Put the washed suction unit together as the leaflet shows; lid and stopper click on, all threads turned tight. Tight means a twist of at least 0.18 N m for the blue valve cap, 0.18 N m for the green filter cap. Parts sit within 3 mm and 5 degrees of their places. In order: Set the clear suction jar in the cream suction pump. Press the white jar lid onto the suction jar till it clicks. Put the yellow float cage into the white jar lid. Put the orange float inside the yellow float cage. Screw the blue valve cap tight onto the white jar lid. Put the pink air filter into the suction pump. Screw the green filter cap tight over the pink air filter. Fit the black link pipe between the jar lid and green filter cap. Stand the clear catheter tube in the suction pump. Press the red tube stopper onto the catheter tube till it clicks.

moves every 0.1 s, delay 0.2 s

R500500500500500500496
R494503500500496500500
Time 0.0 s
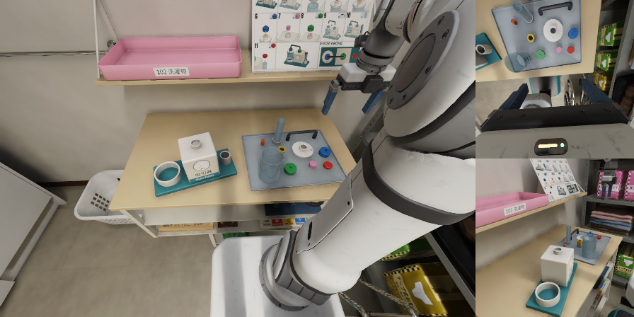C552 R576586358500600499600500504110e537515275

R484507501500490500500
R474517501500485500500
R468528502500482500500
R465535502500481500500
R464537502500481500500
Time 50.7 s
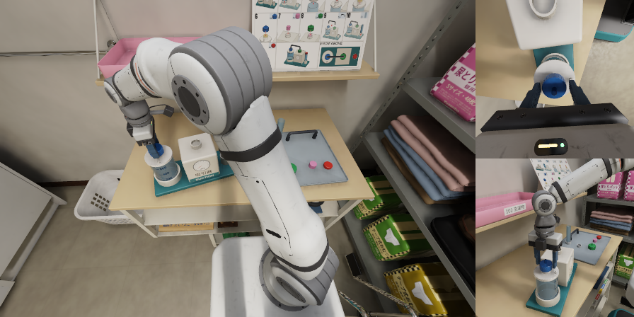C552 R427624357500600500537500407057e492530301

R500500500501446500500
R500500500501445500500
R500500500500445499500
R500500500500445499500
R500500500500446500500
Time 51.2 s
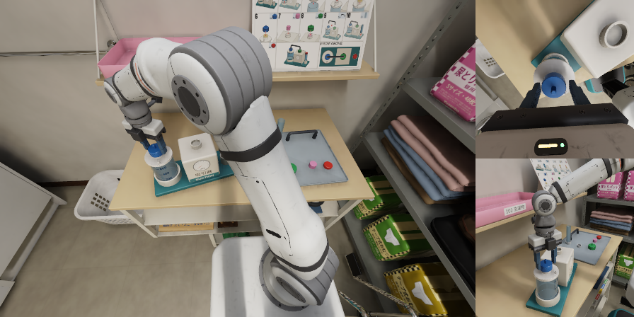C552 R427624357500600500598500479057e493530301

R501499500500446500500
R500499500500446500500
R500500500501445500500
R500501500501445500500
R500500499500445500500
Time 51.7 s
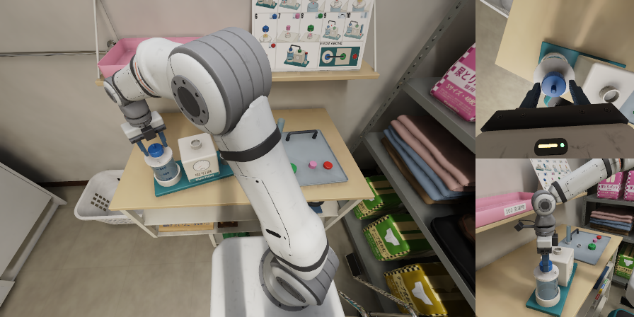C552 R427624357500600500573500569057e492530301

R500500500500446500500
R500500500500446500500
R500499500501445500500
R500499500501445500500
R500500500501446500500
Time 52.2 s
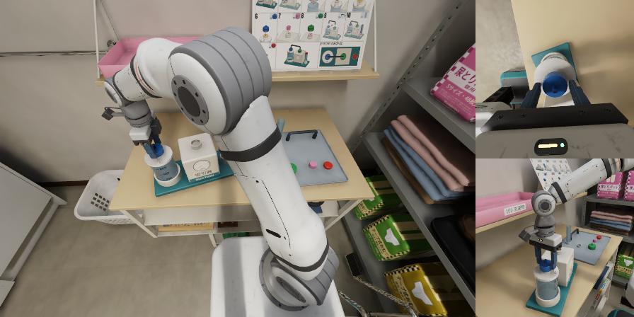C552 R427624357500600499484501599057e492530301

R500500500500446500500
R500500500500445500500
R500500500501445500500
R501500500501446500500
R500499500501446500500
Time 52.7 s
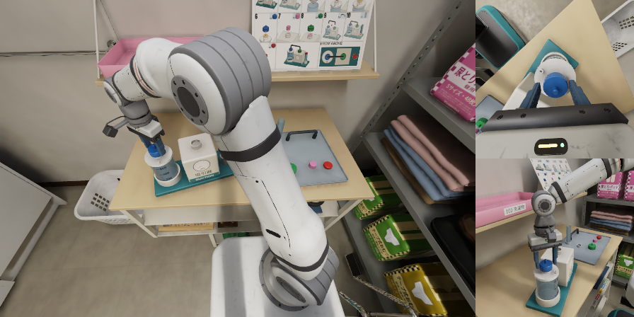C552 R427624357500600499409500541057e492530301

R500500500500445500500
R500500500500449500500
R500500500500467500500
hold
R500500500500498500500
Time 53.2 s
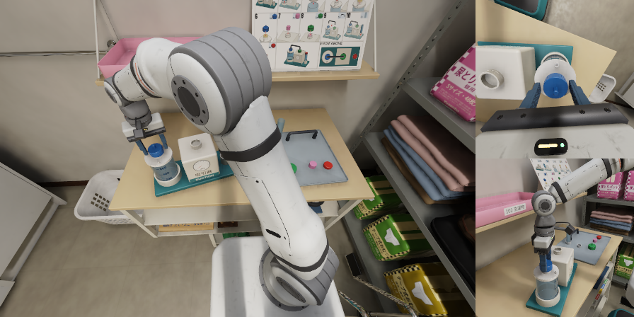C552 R427624357500600500414500449057e492530301

R500500500500500500460
R500500500500500500460
R500499500500500500460
R500499500500500500460
R500499500500500500490
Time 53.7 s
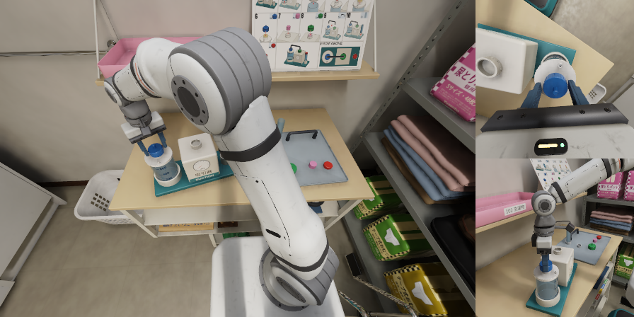C552 R427624357500600500420500439050e492530301

R500499500500500500490
R500499500500500500490
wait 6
R501499499
hold
hold
hold
R500501500
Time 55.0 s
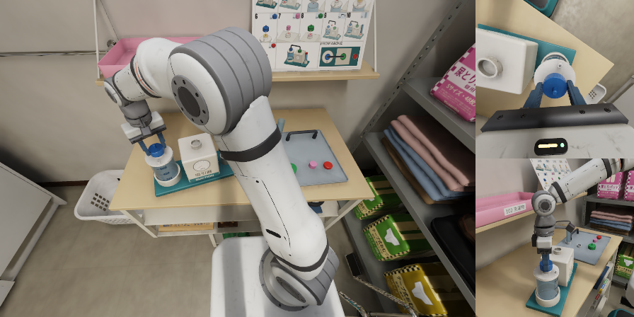C552 R427624357500600499420500439047e492530301

R500503500500504500500
R500503500500523500500
R500503500500544500500
R500503500500556500500
R500503500500559500500
R501503500499559500500
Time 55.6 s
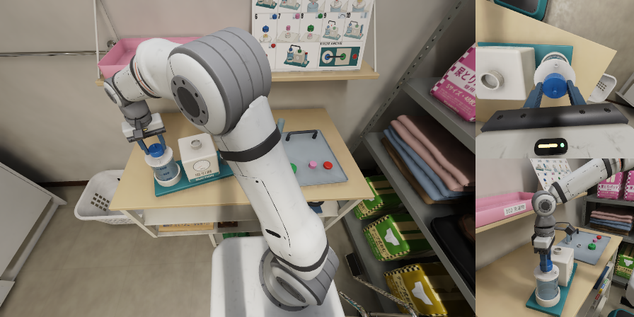C552 R427624357500600500406500466047e492530301

R501503500499558500500
R501502500499558500500
R501503500500559500500
R501502500500559500500
R501502500499559500500
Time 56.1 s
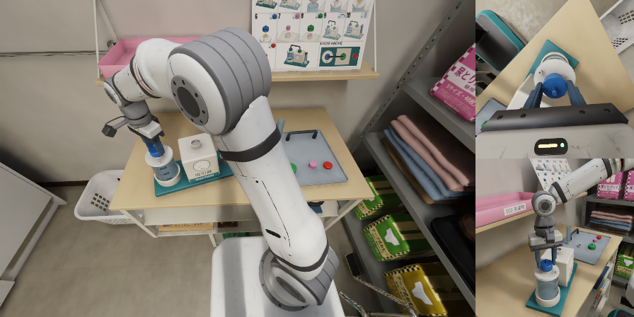C552 R427624357500600500423500564047e492530301

R500502500499559500500
R500502500499559500500
R500502500500558500500
R501502500499558500500
R501502500499559500500
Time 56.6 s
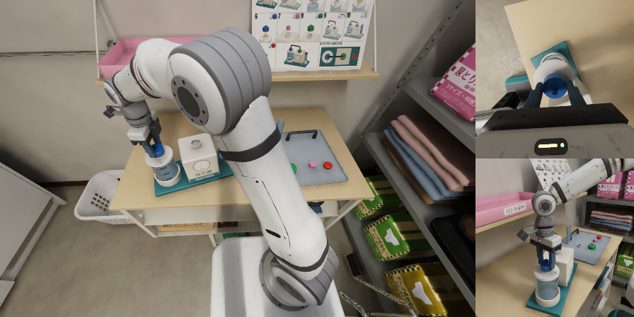C552 R427625357500600500516500599047e492530301

R501502500499559500500
R500502499500558500500
R500502499500558500500
R500502499499559500500
R501502500499559500500
